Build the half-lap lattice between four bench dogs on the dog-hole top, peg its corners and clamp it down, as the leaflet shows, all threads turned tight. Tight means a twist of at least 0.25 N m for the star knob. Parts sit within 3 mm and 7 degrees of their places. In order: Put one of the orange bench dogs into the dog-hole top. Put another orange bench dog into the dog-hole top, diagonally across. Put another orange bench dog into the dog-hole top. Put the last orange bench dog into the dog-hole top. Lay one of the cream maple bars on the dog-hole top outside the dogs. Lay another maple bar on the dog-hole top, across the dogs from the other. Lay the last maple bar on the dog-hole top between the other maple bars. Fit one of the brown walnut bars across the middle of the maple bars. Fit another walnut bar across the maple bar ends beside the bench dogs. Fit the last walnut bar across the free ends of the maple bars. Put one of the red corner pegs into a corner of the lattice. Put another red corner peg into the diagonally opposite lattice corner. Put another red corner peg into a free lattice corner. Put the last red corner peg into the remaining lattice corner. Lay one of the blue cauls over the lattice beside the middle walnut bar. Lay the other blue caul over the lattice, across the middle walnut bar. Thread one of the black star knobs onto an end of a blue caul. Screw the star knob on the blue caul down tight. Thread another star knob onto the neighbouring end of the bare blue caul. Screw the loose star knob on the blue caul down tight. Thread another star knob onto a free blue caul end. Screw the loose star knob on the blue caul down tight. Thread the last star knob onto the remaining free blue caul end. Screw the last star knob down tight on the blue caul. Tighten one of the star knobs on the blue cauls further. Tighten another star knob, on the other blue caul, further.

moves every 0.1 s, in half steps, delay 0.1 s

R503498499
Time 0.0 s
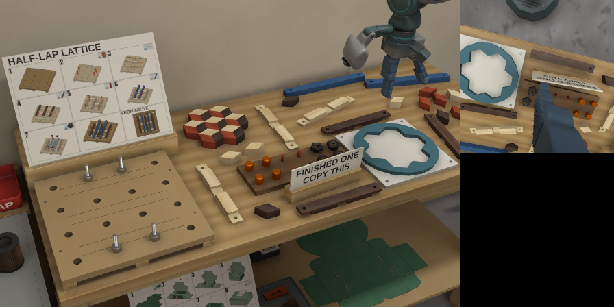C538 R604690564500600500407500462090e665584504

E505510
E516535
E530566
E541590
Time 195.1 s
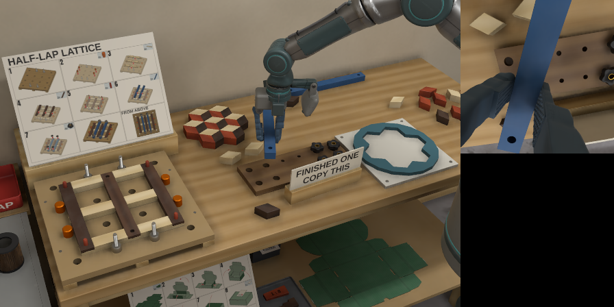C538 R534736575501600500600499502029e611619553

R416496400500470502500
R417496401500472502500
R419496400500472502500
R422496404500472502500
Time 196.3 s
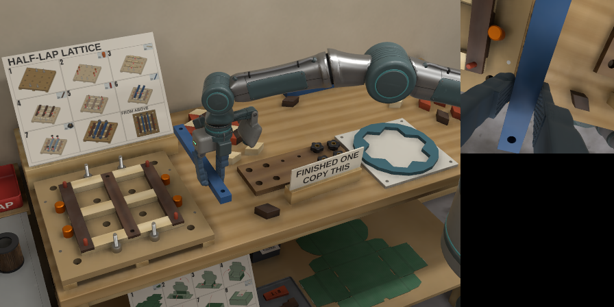C538 R498736532500600500590499543029e592654530

hold
hold
hold
R507496499
R508496502
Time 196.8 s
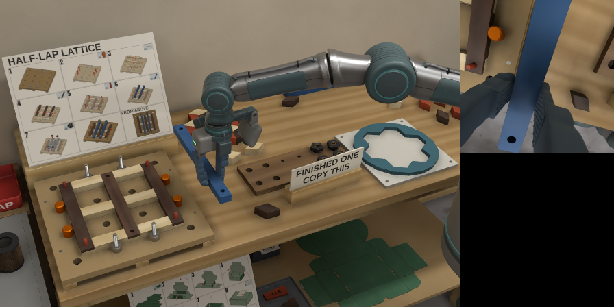C538 R498737532500600500590500543029e591654530

R508494502
hold
hold
hold
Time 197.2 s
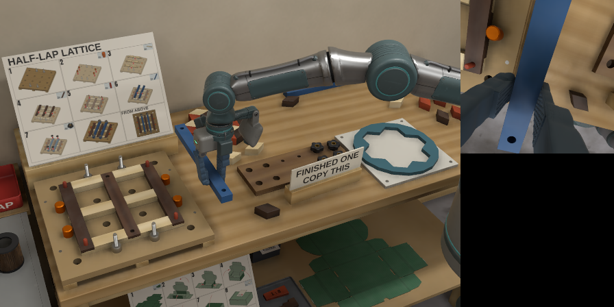C538 R498736533500600500590500543029e592652530

B500501500
B501508500
B503520500
B506533500
R499502497 B507544500
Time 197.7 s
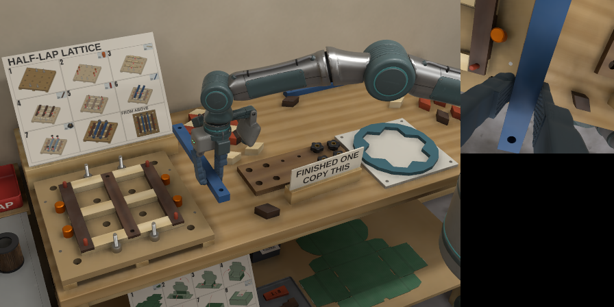C538 R495736532500600500590500543029e588653529

B508551500
B508554500
B508553500
B508548500
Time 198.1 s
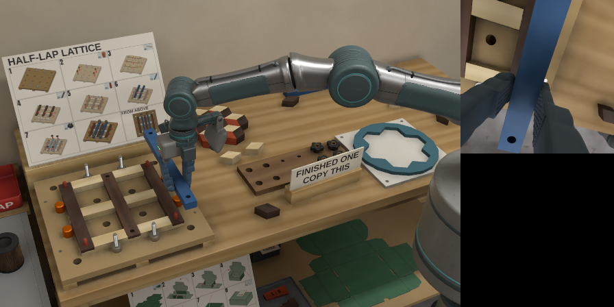C538 R474737526500600500590499543029e568653523

B507539500
B504528500
B502515500
hold
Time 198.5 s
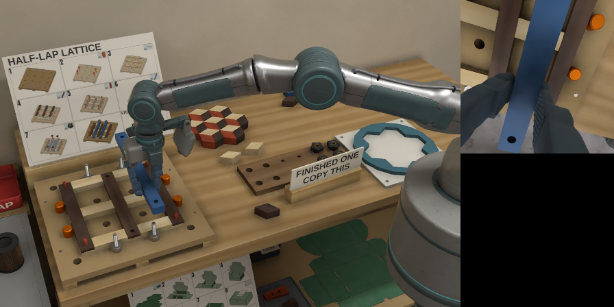C538 R458737522501600500590499543029e551652519

hold
hold
hold
hold
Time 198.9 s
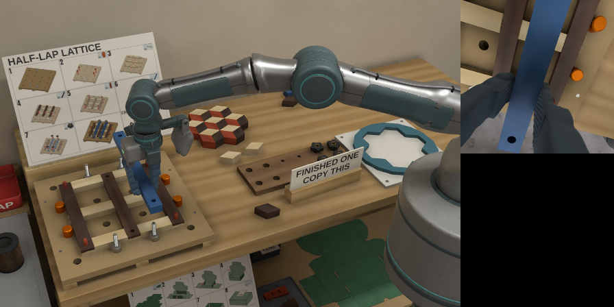C538 R457736521500600500590500543029e550652519

hold
hold
R505512494
R503528488
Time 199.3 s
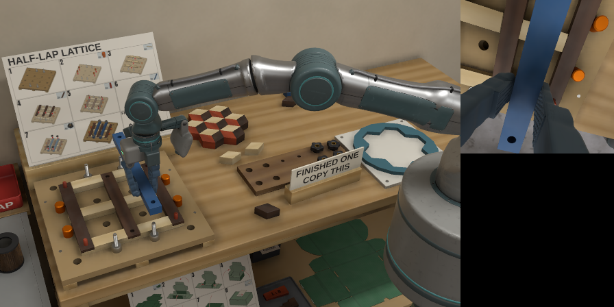C538 R457737521500600500590500543029e550652518

R503534488
R502524492
R504512495501498503500
hold
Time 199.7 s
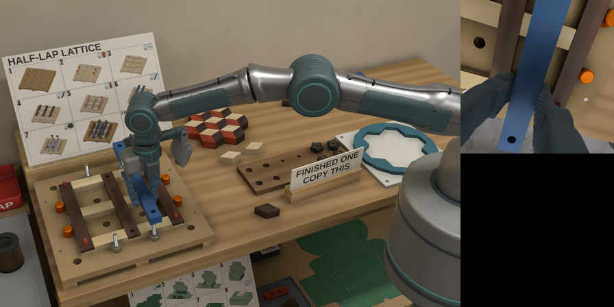C538 R457743519501600500590499543029e549656517

hold
hold
hold
R505498498
R505500498500502500500
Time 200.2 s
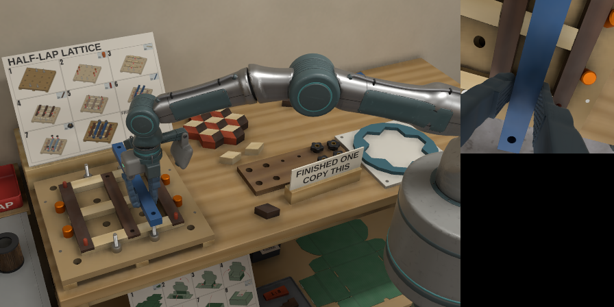C538 R457744519500600500590500544029e549655517

R504502497
R503504499
R504504500502500501500
R504504500
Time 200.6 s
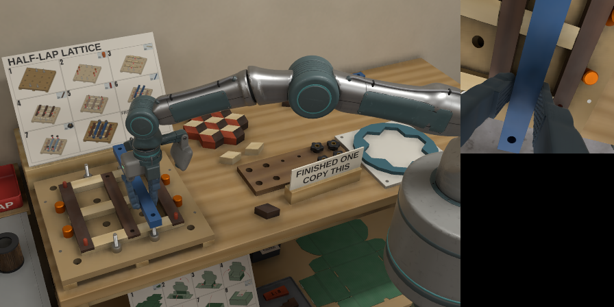C538 R456745519500600500590500543029e549657517

R505504498
R505504498
hold
hold
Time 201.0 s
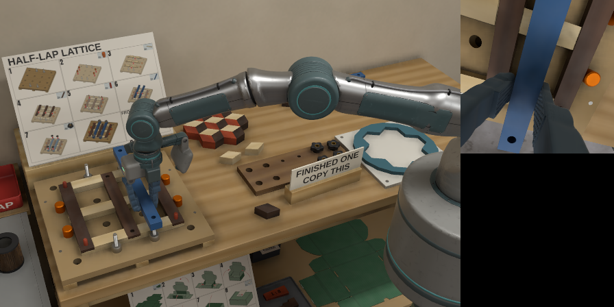C538 R457747518500600501590500543029e549657517

hold
R504498500
R504502500
R504506500
R504506500
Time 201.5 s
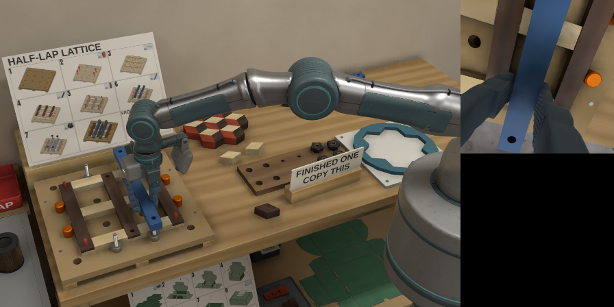C538 R457748519500600501590500543029e549658517

R504506500
R504504500
R505504498
R505504498
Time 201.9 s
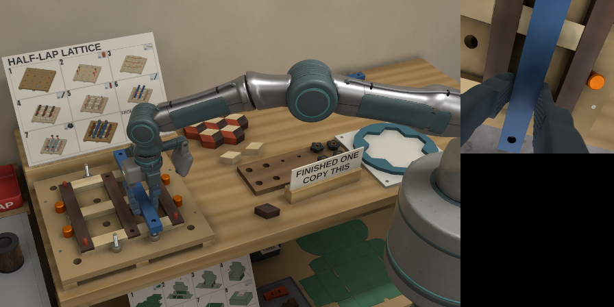C538 R457750519500600501590500543029e549659517

R504506500
R504506500
R504506500
R504506500
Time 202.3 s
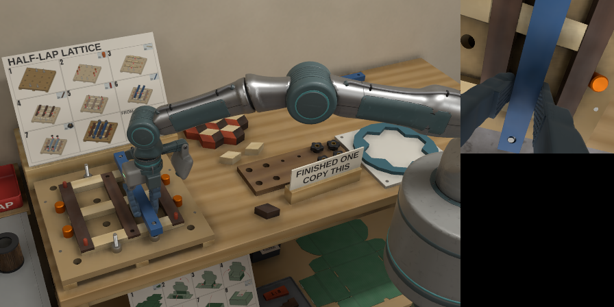C538 R457752519500600500590500543029e548660517

R504506500
R504506500
R504504500
hold
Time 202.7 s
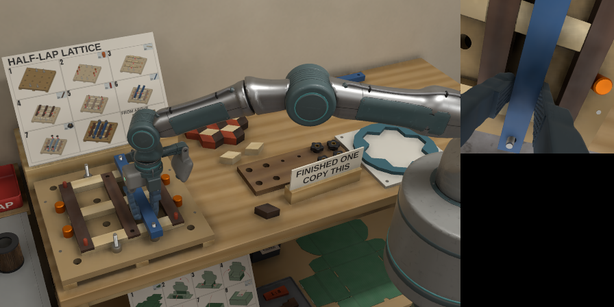C538 R457754519500600500590500543029e548662517

hold
hold
R505496498500500500510
R505496498500500500508
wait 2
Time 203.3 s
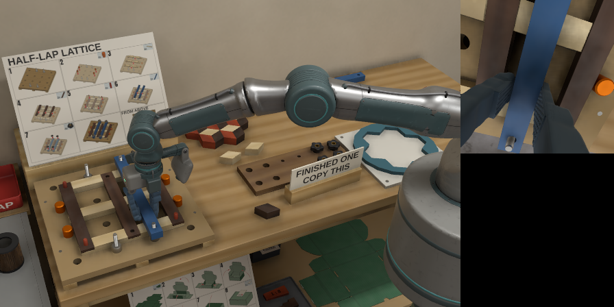C538 R457755519500600500590500543032e548662517

hold
R506496501
hold
R506496501
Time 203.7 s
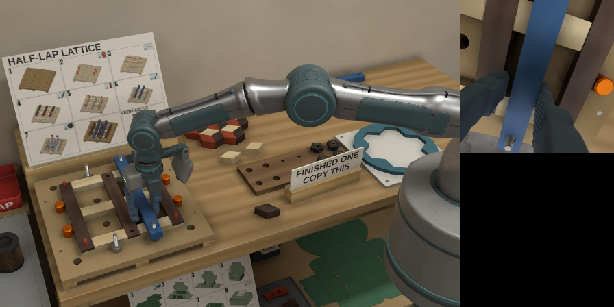C538 R457755519500600500590500543037e548662517

hold
hold
R504484500
R504470500
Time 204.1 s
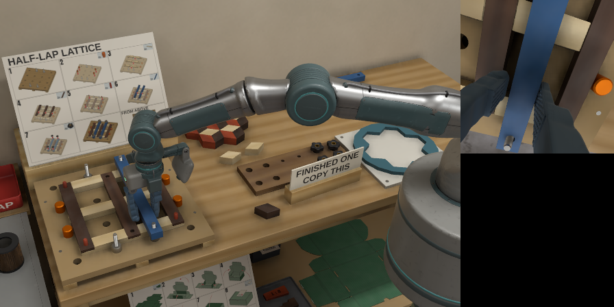C538 R457755519500600500590500543037e548661517

R507452503
R515442511500504500500
R535444543502512501500
R557456577502518501500
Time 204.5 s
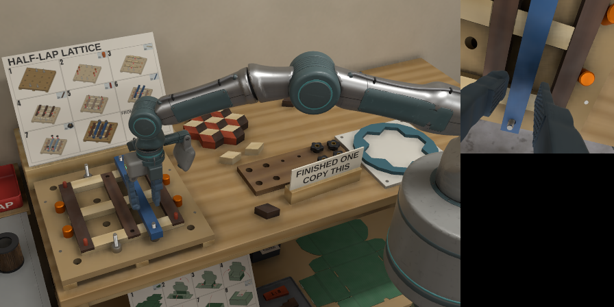C538 R459745521500600501591500541037e550654518

R573472598500524500500
R578484605500526500500
R579494608500526500500
R578496608502528501500
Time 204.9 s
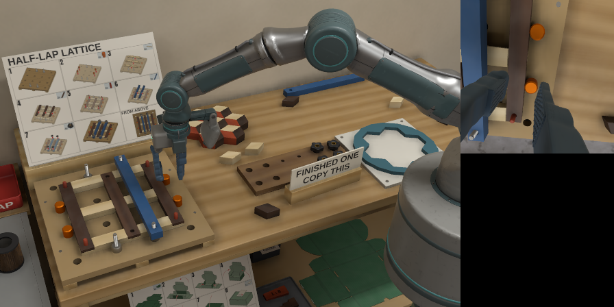C538 R474740542499600501597501524037e557634528

R579496607502528498500
R580496606502526498500
R579496607502526500500
R580496609502528500500
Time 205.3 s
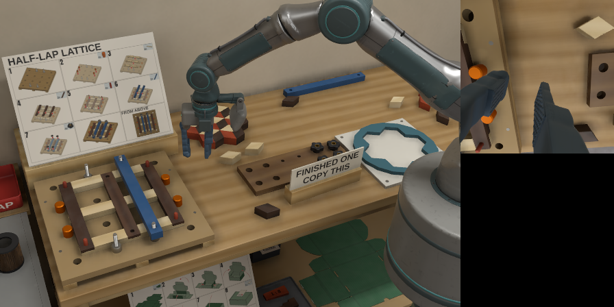C538 R490740566499600502600501504037e566624540

R579496609502528500500
R579498607502526500500
R579496607502526500500
R580496608500528500500
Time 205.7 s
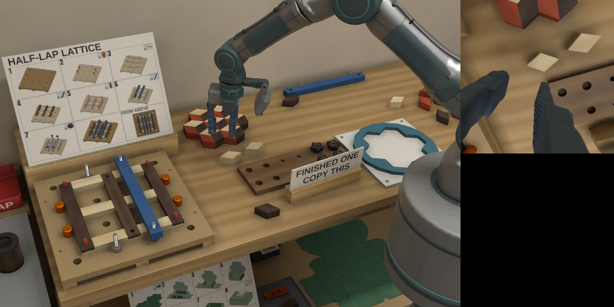C538 R506740590499600502599501483037e574619552

R578496607500528502500
R579498608502526501500
R579496607502526499500
R580496607502528499500
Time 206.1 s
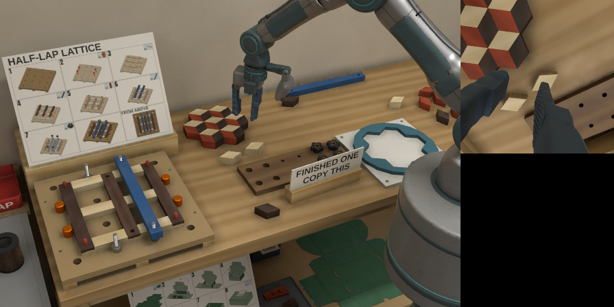C538 R523740613498600503593503464037e583617564

R578498608503528501500
R579498608503528501500
R578496608503526501500
R579498607501526502500
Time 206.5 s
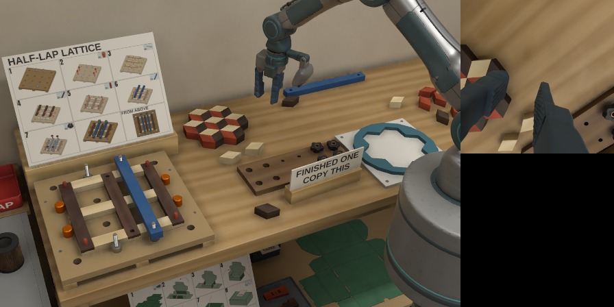C538 R539740637498600503583503445037e592619576

R579498606501528502500
R579496609503528500500
R579496606503526500500
R578498608501526501500
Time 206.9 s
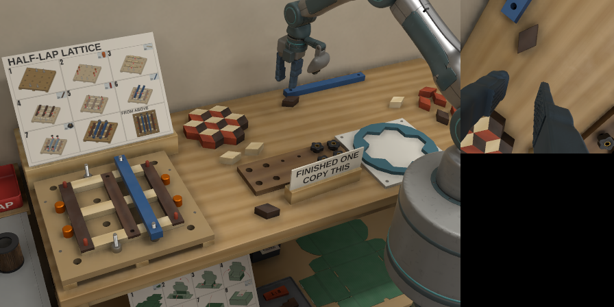C538 R556740661498600504570504429037e600625588

R578504607501528501500
R578510606502528501500
R575524603502526501500
R571540595503524502500
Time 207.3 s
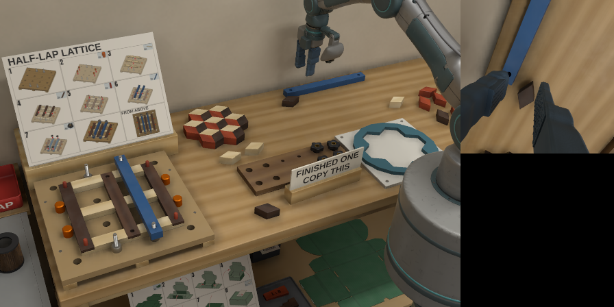C538 R572742684498600504555505416037e609638600

R555560571503518502500
R534568546502512501500
R516556522503506499500
R506538505503502499500
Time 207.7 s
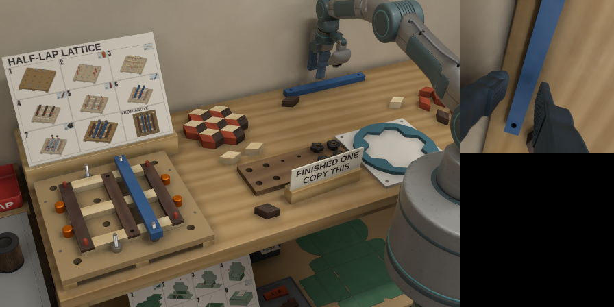C538 R582755699497600504544505410037e615660610

R499514497
hold
hold
hold
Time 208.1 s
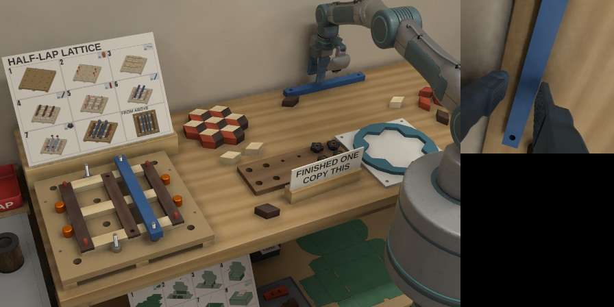C538 R582759700498600505544506410037e615664611

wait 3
R497498492
hold
R498496495
hold
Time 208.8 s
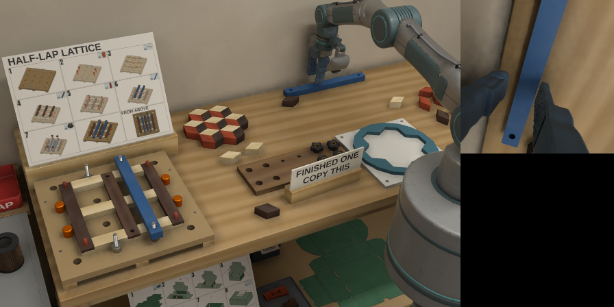C538 R582759699498600505544506410037e615664610

hold
R503512493
R506524492
R505534494
